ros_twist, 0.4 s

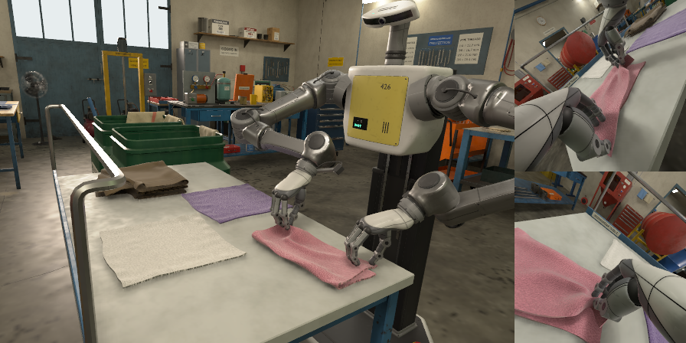R 509 65 851, 0 0 -100, 100 1 0, 0, tips 18 49 132, 27 63 136, 7 63 135, -11 56 131. L 434 270 822, 17 -9 -98, -87 46 -19, 34, tips 15 -27 134, 25 -77 135, 6 -77 135, -11 -78 131. Base. Camera 1075 747 1236, -53 -80 -26, -84 54 4

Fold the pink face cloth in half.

right_twist: {linear: {x: 0.000, y: 0.000, z: 0.000}, angular: {x: 0.00, y: 0.00, z: 0.00}}
right_gripper: {position: 0.000}
right_thumb: {thumb_x: 0.000, thumb_y: 0.000, thumb_z: 0.000}
right_index: {index_x: 0.000, index_y: 0.000, index_z: 0.000}
right_middle: {middle_x: 0.000, middle_y: 0.000, middle_z: 0.000}
right_ring: {ring_x: 0.000, ring_y: 0.000, ring_z: 0.000}
left_twist: {linear: {x: -0.007, y: 0.015, z: 0.001}, angular: {x: 0.00, y: 0.01, z: -0.07}}
left_gripper: {position: 0.043}
left_thumb: {thumb_x: -0.003, thumb_y: 0.003, thumb_z: -0.002}
left_index: {index_x: 0.000, index_y: 0.000, index_z: 0.000}
left_middle: {middle_x: 0.000, middle_y: 0.000, middle_z: 0.000}
left_ring: {ring_x: 0.000, ring_y: 0.000, ring_z: 0.000}
cmd_vel: {linear: {x: 0.000, y: 0.000}, angular: {z: 0.000}}
